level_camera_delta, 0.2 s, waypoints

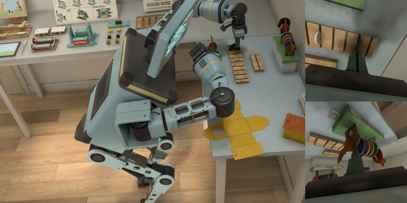R 181 1161 1406, 42 71 57, -80 0 60, 0. L 321 1218 1579, 1 100 0, 0 0 100, 3. Base. Camera 1268, -9 71 70, 99 12 0

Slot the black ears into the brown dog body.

R500503500499500500500 L500499500500500500497 B500500500
